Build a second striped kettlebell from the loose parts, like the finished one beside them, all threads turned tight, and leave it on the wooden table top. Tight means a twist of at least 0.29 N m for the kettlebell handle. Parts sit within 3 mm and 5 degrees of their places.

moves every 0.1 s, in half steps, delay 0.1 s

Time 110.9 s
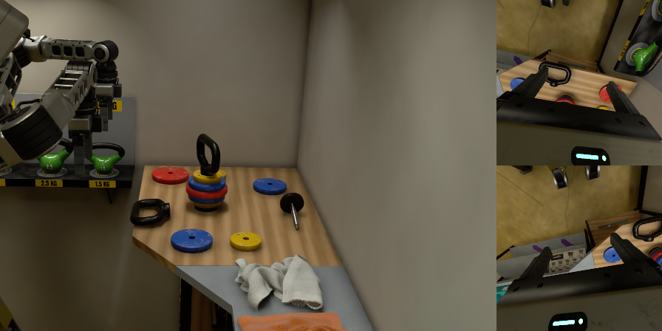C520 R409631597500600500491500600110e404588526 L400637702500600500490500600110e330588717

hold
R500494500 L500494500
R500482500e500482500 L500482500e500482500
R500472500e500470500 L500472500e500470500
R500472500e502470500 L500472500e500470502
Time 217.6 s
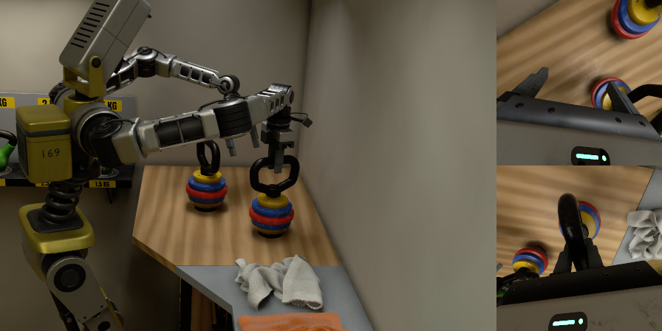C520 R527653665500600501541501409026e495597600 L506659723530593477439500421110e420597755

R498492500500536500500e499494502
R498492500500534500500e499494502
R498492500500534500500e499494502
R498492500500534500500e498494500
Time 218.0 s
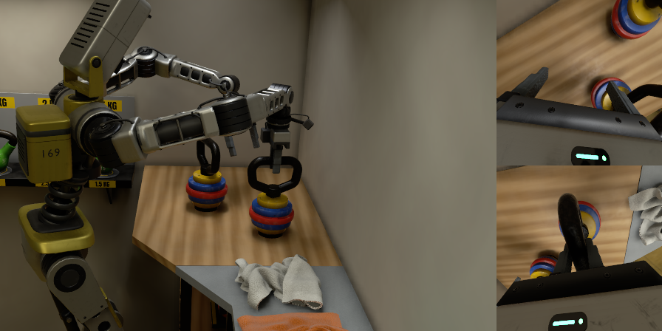C520 R527653666500600501515501401026e495596600 L506659723530593477439500421110e420597755

R498492500500534500500e498494500
R498492500500534500500e498494500
R498492500500532500500e498494500
R498492500500532500500e498494500
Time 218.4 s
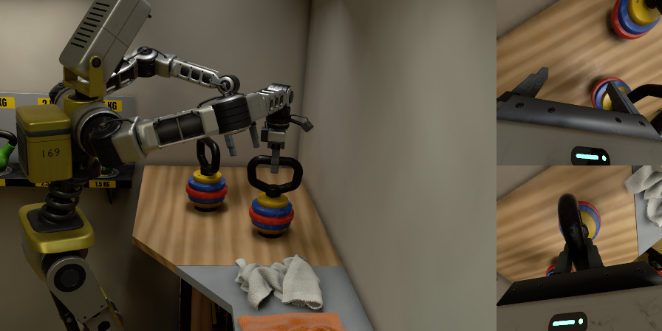C520 R527653666500600501489501401026e494595600 L506659723530593477439500421110e420597755

R498492500500534500500e498496500
R498492500500534500500e496492501
R498500500500532500520e496492501
R498500500500520500500
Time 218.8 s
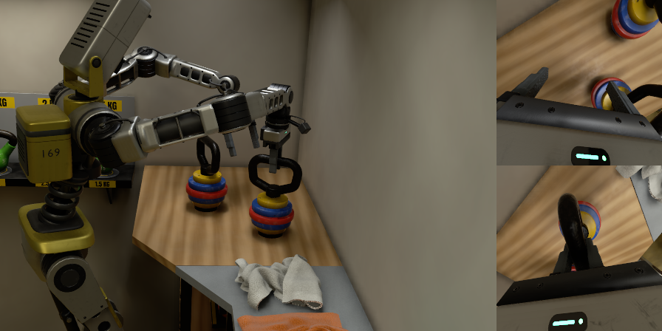C520 R527653666501600501463501407026e494594600 L506659723530593477439500421110e420597755

hold
hold
R501498498
R500474498
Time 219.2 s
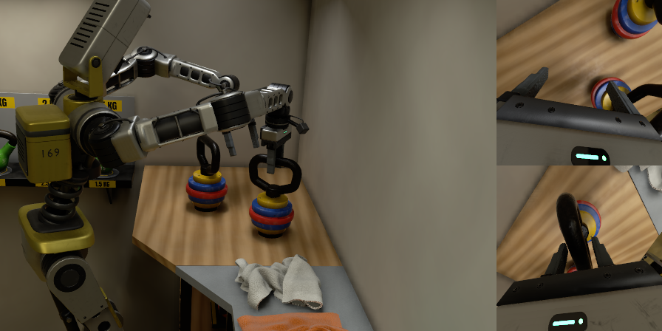C520 R526653666501600501458501409046e494594601 L506659723530592477439500421110e420597755

R500450500499500502500
R507444503
R517450504498500500460
R545470510500500500460
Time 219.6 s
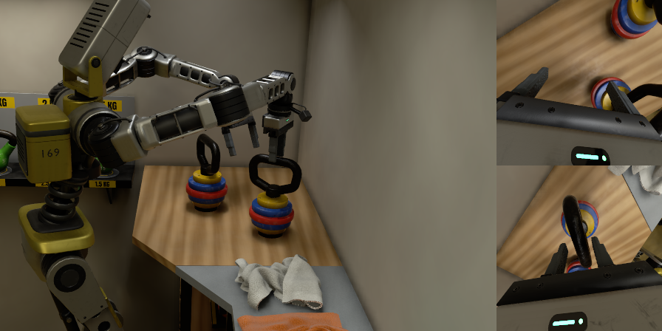C520 R528643666500600500458500409044e493591602 L506659723530592477439500421110e420597755

R567492515500500500471
R554516512
R528526506
R510532500
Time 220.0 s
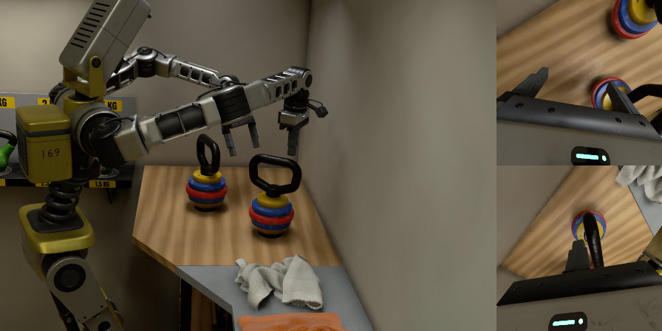C520 R538642669499600500458499409000e493593612 L506659723530593477439500421110e420597755

R501534498500496498500
R501524485500484498500
R499508469502472500500
R491500453502468500500
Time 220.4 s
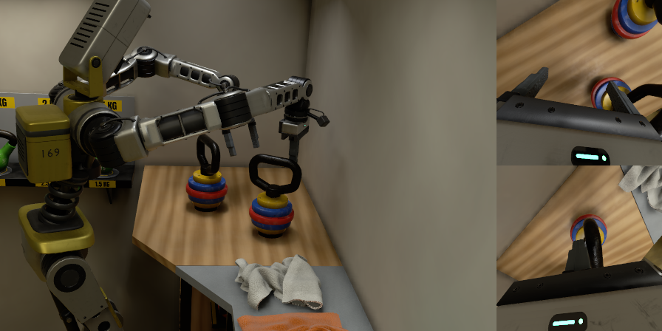C520 R539648666500600500466500406000e494595611 L506659723530592477439500421110e420597755

R478498439500466500500
R451498442498466500500
R426500456498466500500e484488422
R413500487500466500500e486488448
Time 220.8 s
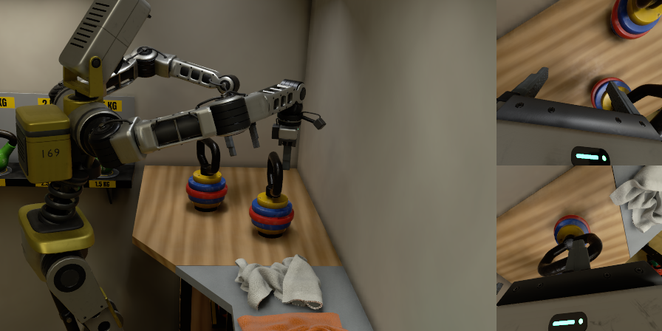C520 R532648655501600500491500400000e494595596 L506659723530593477439500421110e420597755

R410500521500466502500e492490483
R431500557500466502500
R458500576500468500500
R478502554500480502500
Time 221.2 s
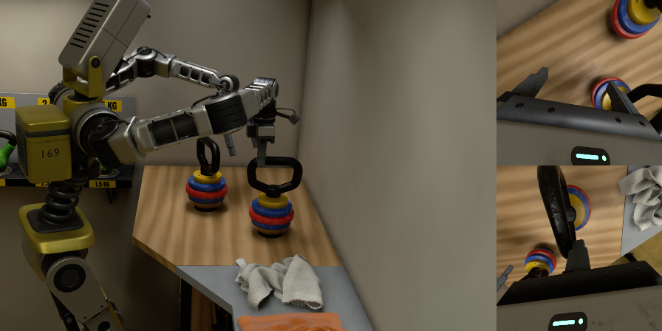C520 R515648661501600500517500401000e492592591 L506659723530593477439500421110e420598755

hold
hold
R501500498500500500500
R501500504
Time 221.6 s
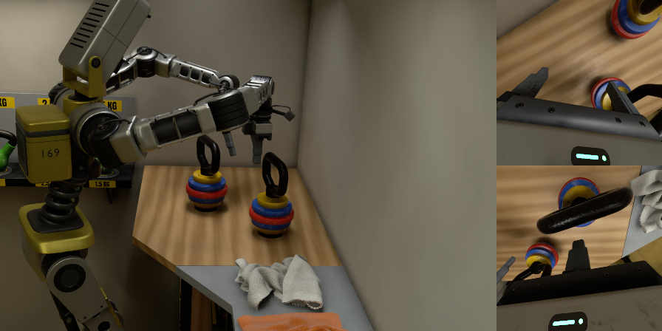C520 R513648666500600500523500403000e493592597 L506659723530593477439500421110e420597755

R516500531500488500500
R533500562500474500500
R558502563500466500500
R579500541500466500500
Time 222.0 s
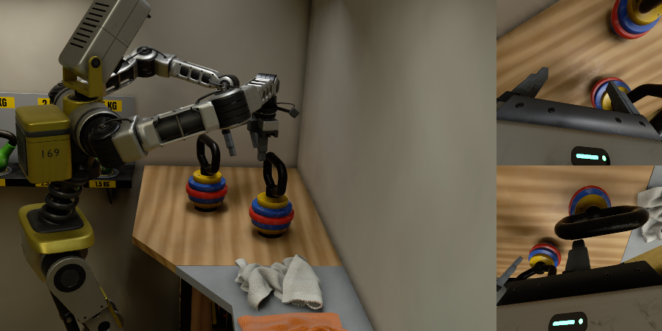C520 R518648675500600500536500407000e494593605 L506659723530593477439500421110e420597755

R593500503501466498500
R585502468501466498500
R561500434501466498500
R531500413500466500500
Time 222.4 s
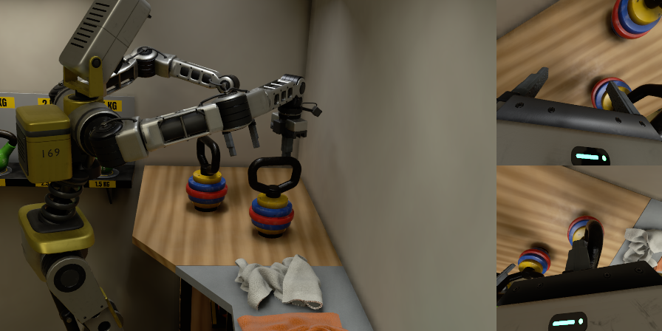C520 R536648673500600500558501419000e495597615 L506659723530592477439500421110e420597755

R497500406500466498500
R459500421500464500500e491492399
R429500449498464500500e484488415
R411500480500466500500
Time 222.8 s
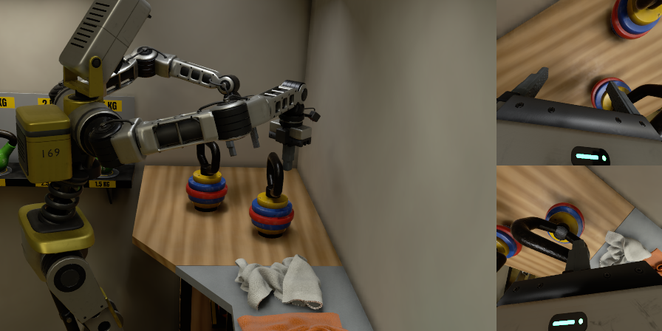C520 R533648655500600500578500437000e495597596 L506659723530592477439500421110e420597755

R413500516500466500500
R424500551499466502500
R452500577499466502500
R484502588500468500500
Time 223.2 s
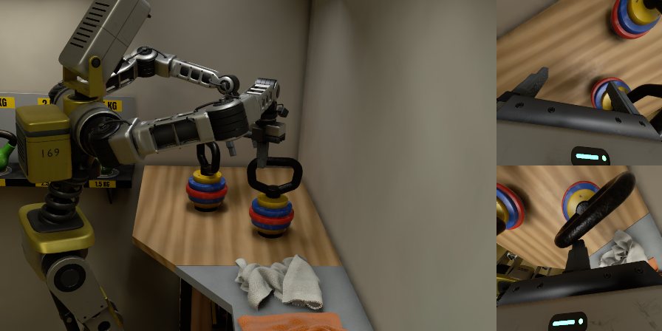C520 R515648661500600500592500460000e493596590 L506659723530593477439500421110e420597755

R499502564502478500500
R500500527
hold
R501500498500500500500
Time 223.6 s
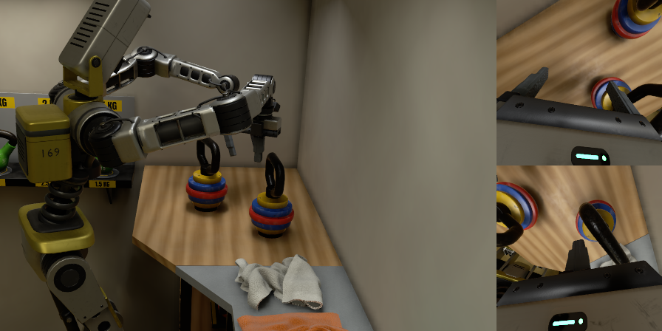C520 R515648672500600500596500472000e495596602 L506659723530593477439500421110e420597755

hold
hold
R511500514500490500500
R528500532500476500500
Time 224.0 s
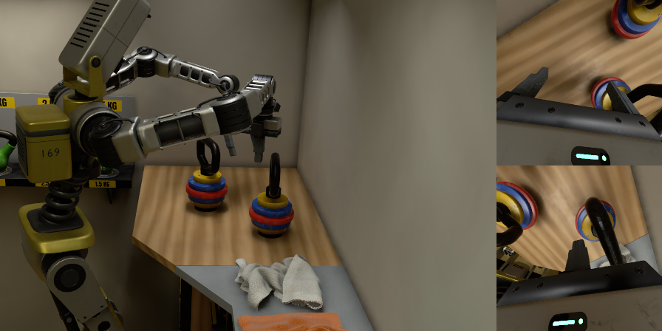C520 R515648672500600500596500473000e495596602 L506659723530592477439500421110e420597755

R541500536500468500500
R551500527500466500500
R565500505500464500500
R583502485502464500500
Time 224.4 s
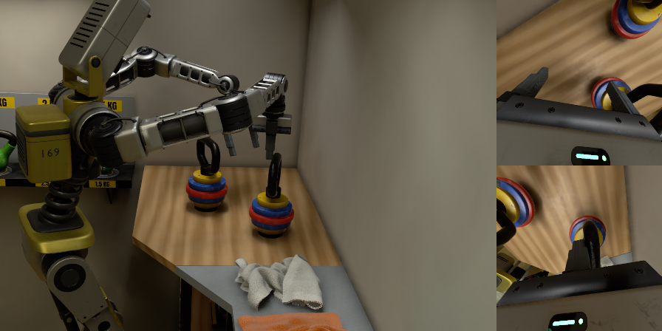C520 R524648678500600500600500497000e495598612 L506659723530592477439500421110e420597755

R578502455502466500500
R553502428500466500500
R517498414500466498500e501496426
R484500407500466498500e495490400
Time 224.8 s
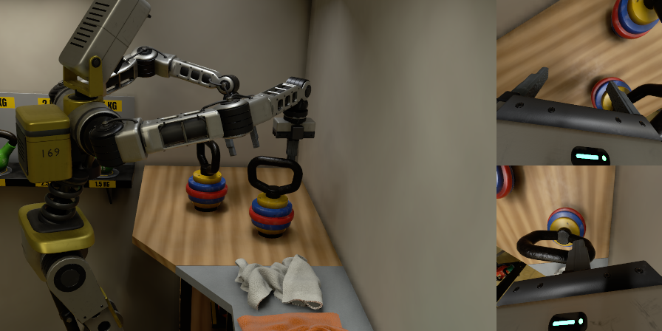C520 R538649667499600500597501523000e496601611 L506659723530592477439500421110e420597755

R448500428500466500500e489496400
R422500455500466500500e487500417
R411500490498464500500
R414498526498466500500
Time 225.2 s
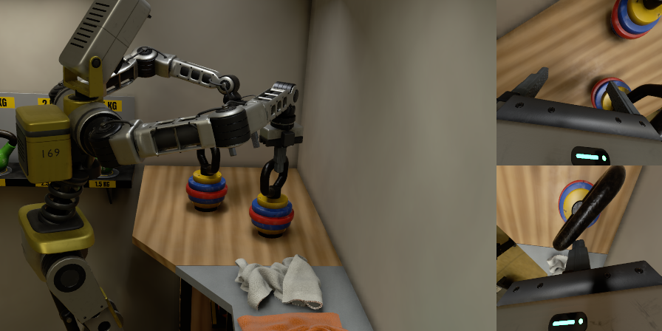C520 R526649653500600501588499548000e494600590 L506659723530592477439500421110e420597755

R434500561498466500500
R460500585500466502500
R499502591500466502500
R534502583500466502500
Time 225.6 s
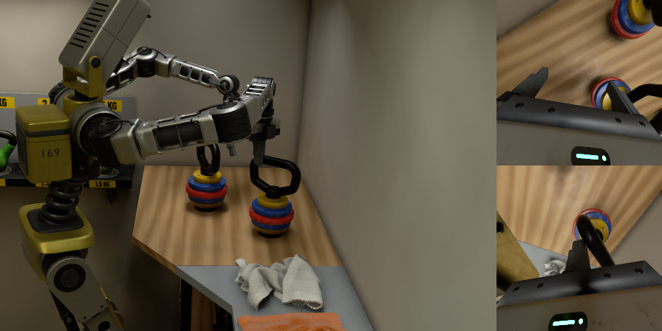C520 R514649667500600500572500569000e495599596 L506659723530592477439500421110e420597755

R565502559502466500500
R585502529500466500500
R588500490500466500500
R580500455501466498500
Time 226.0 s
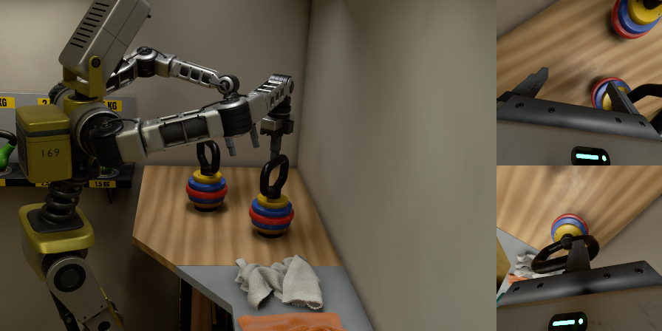C520 R529649678499600500551501586000e496601613 L506659723530592477439500421110e420597755

R555500428501466498500
R520502411500464500500e500496422
R482500414500464500500
R451500421500466498500
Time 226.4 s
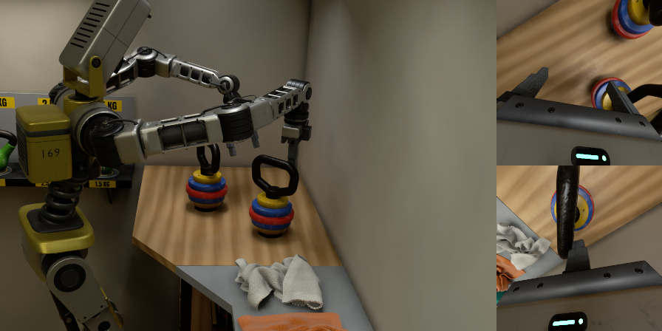C520 R538649662500600500527500596000e497602606 L506659723530592477439500421110e420597755

R433500452500466500500
R430498481498466500500
R439500502498466500500
R455498510500466502500
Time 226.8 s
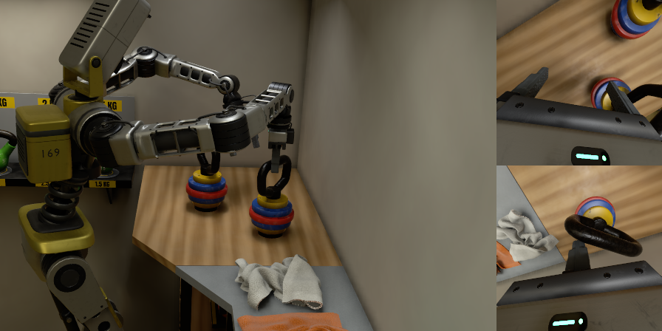C520 R524649653501600500501500600000e494602588 L506659723530592477439500421110e420597755

R481480508500466502500
R503454503498466500530
R515450519500466500500
R518466543500466500540
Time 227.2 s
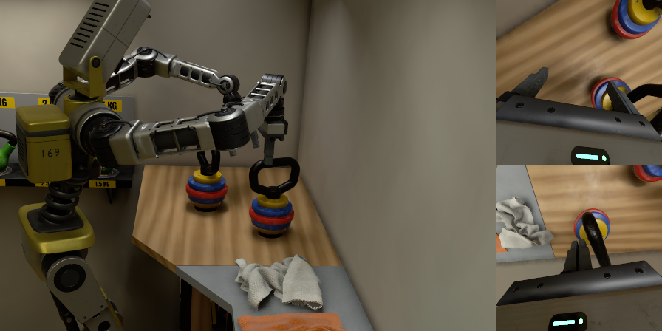C520 R521643655500600500475500597018e494600588 L506659723530593477439500421110e420597755

R522486552500466500525
R525500547500466500500
R519504528500478500500
R507502511500492500500
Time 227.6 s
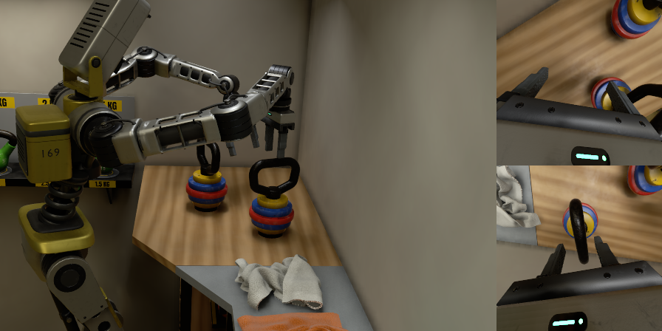C520 R526640665500600500451500587055e495599600 L506659723530593477439500421110e420597755

R500500502
hold
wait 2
R502500500
R504502499
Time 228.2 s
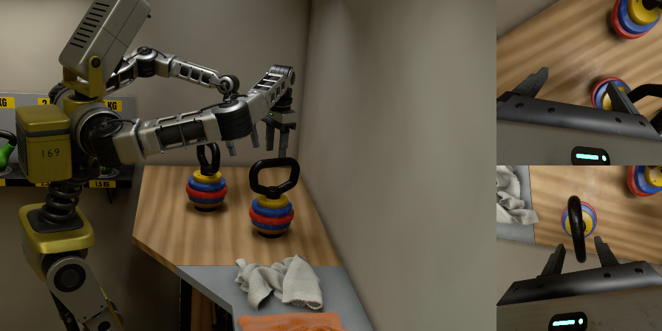C520 R526640666500600500450500587055e496599602 L506659723530592477439500421110e420597755

hold
hold
hold
R500512500500512500500
R500526500500522500500
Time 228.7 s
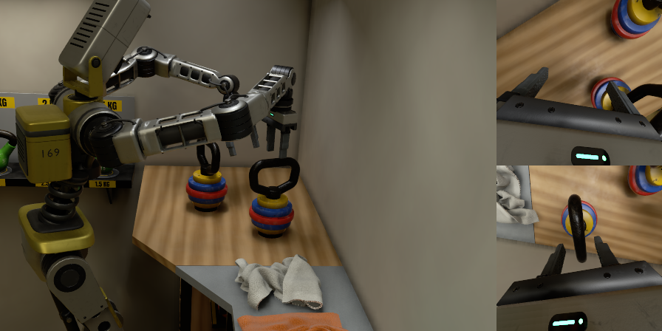C520 R527640666500600500450500587055e496599602 L506659723530592477439500421110e420597755

R500546500500516500500
R500558498e504518491
R500550498
R500534500
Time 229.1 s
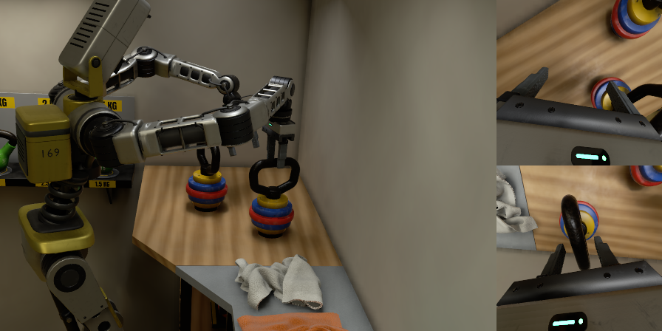C520 R527650665500600500459500591055e496602601 L506659723530592477439500421110e420597755

R500516502
R500504500
hold
R500500500500500500460
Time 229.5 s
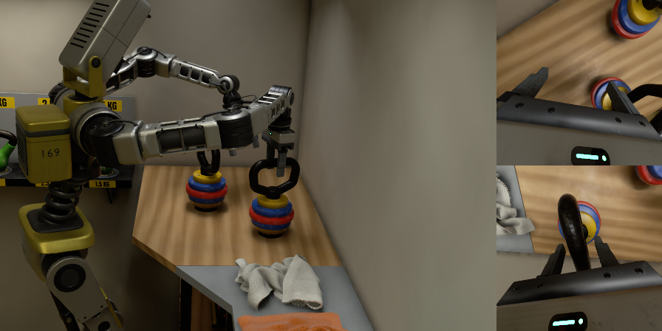C520 R527654666500600500459500591055e497604600 L506659723530592477439500421110e420597755

R500500500500500500460
R500500500500500500462
hold
R500500500500520500500
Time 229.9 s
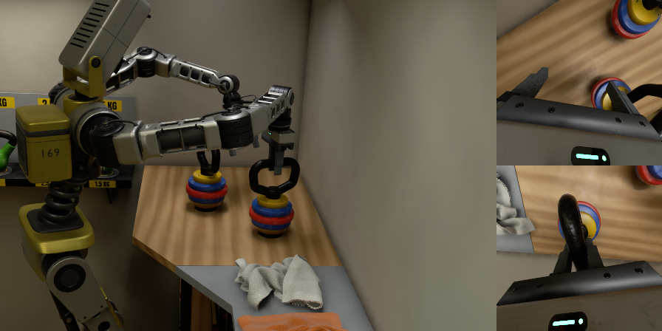C520 R527654665500600500459500591026e497604600 L506659723530592477439500421110e420597755

R500500500500558500500
R500500500500586500500
R500500500500592500500
R500500500500592500500
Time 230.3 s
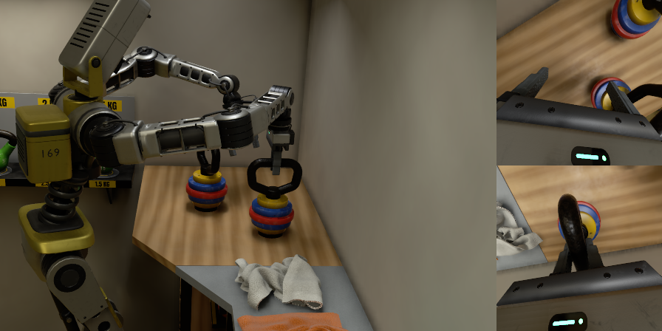C520 R527654665500600500497500600026e497604600 L506659723530592477439500421110e420597755

R500500500500592500500e498488500
R500500500500592500500
R500500500500592500500
R500500500500592500500
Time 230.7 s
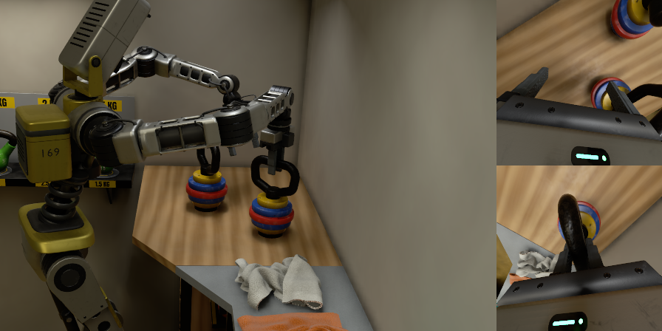C520 R527654665500600500563500577026e496602600 L506659723530592477439500421110e420597755

R500500500500592500500
R500500500500592500500
R500500500500592500500e497486503
R500500500500584500500
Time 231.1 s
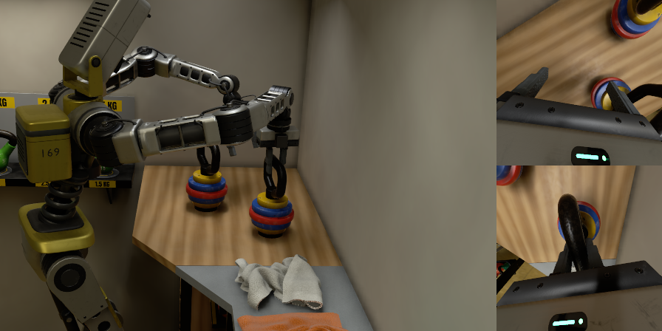C520 R527654665500600500599500517026e496601600 L506659723530593477439500421110e420597755

R500500500500574500500
R500500500500566500500
R500500500500564500500
R500500500500550500500
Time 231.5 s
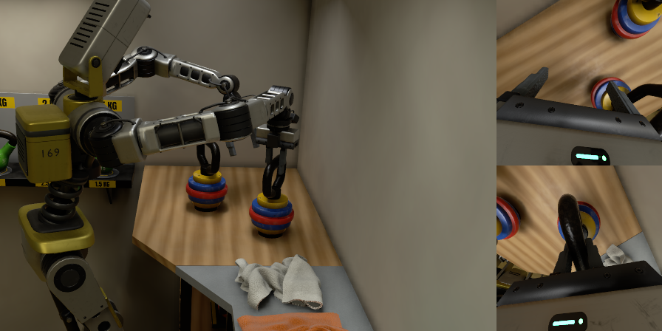C520 R527654665500600500591500459026e496599600 L506659723530592477439500421110e420597755

R500500500500524500500
hold
R500498500
hold
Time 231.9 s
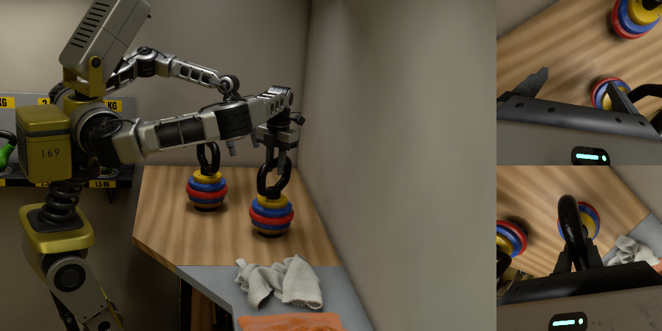C520 R527654666500600500580499440026e496599600 L506659723530593477439500421110e420597755

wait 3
R500496500
hold
hold
R500496500500512502500
R500496500500520502500
hold
hold
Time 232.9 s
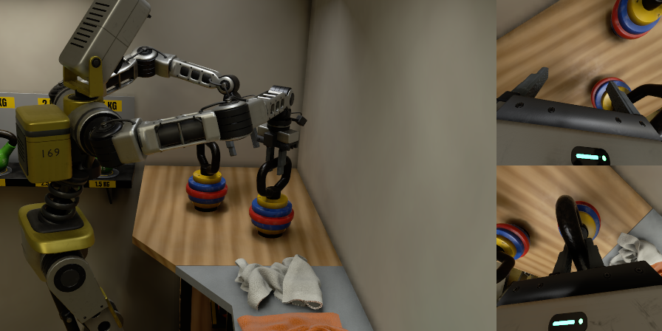C520 R527654666499600500577500436027e496599601 L506659723530593477439500421110e420597755

hold
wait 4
R500496500500506498528
hold
R498496499500506500500
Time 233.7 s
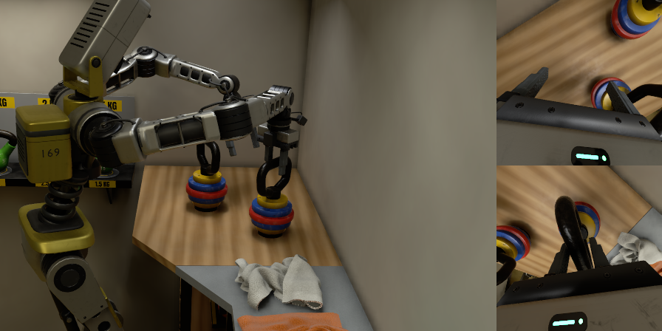C520 R527654666500600500576500435053e496599601 L506659723530593477439500421110e420597755

hold
R500490500
R500468500
R499444494
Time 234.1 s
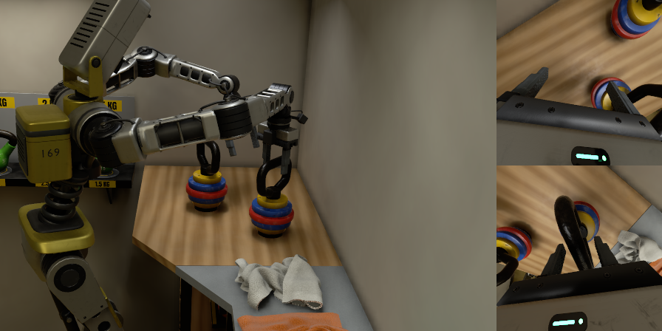C520 R527652665500600500574500433055e495598600 L506659723530593477439500421110e420597755

R496430484
R494434464
R490448439
R486460423e482486432
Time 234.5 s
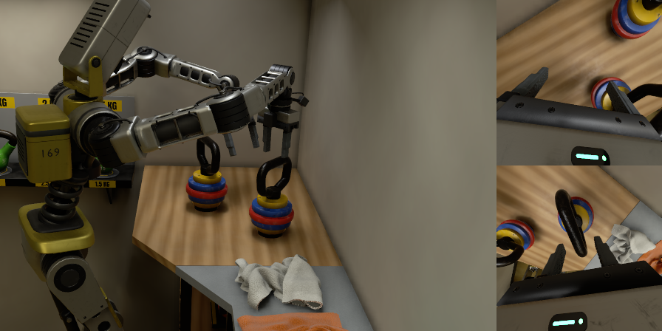C520 R526638660500600500574500433055e493593598 L506659723530592477439500421110e420597755

R487466419e477490429
R488470421
R487474427
R490482449
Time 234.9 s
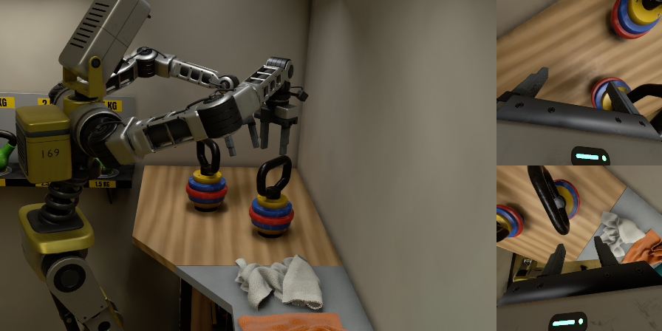C520 R523630642500600500574500433055e489591582 L506659723530592477439500421110e420598755

R497492478
hold
hold
hold
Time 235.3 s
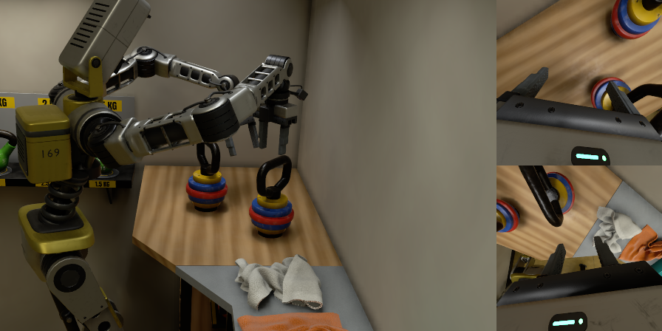C520 R522629637500600500574500433055e487592577 L506659723530592477439500421110e420598755

hold
R500502500
R500504500
hold
hold
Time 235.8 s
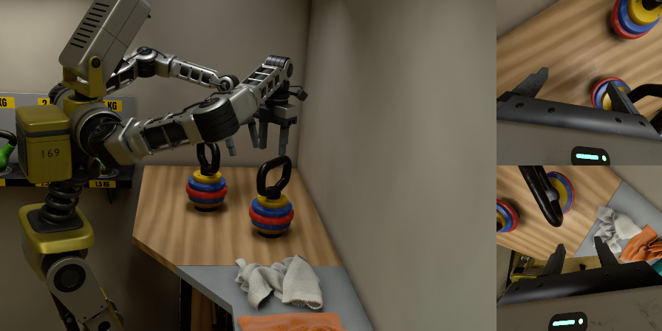C520 R522629637500600500574500433055e487592577 L506659723530592477439500421110e420598755

hold
hold
hold
hold
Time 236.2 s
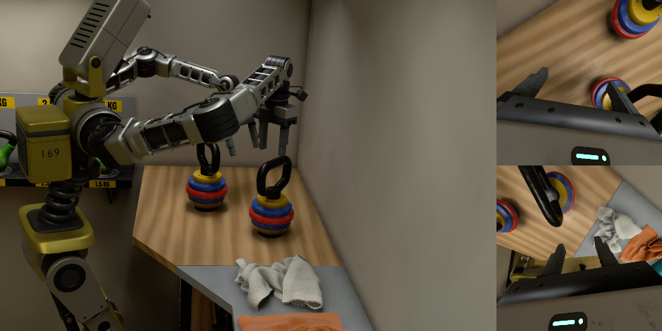C520 R522629637500600500574500433055e487592577 L506659723530592477439500421110e420598755

hold
hold
hold
hold
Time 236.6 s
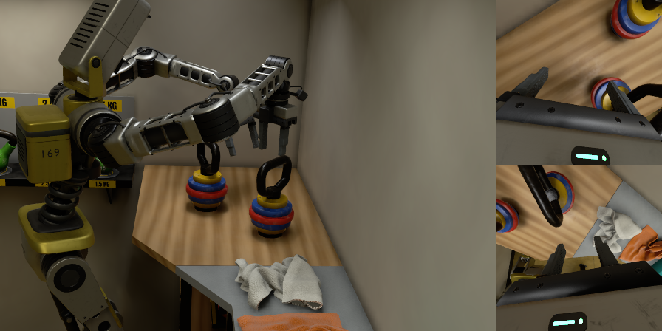C520 R522629637500600500574500433055e487592577 L506659723530592477439500421110e420598755

done
